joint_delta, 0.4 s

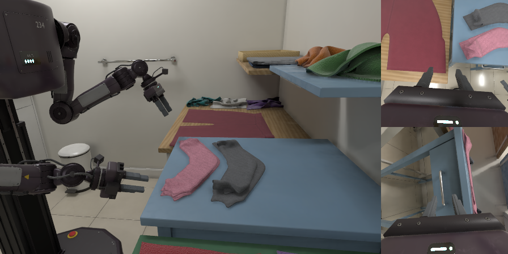R joints 10 40 -79 99 40 -14 -44, 437 -45 92, 84 41 -36, 41 -3 91, 37. L joints -10 -8 9 131 13 -90 -26, 453 277 249, 50 -1 -87, -1 -100 0, 56. Torso joints 724. Base. Camera 697 -662 510, -14 93 -33, 99 14 -4

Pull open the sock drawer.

R511482495464489526496500 L499499501501500500499500
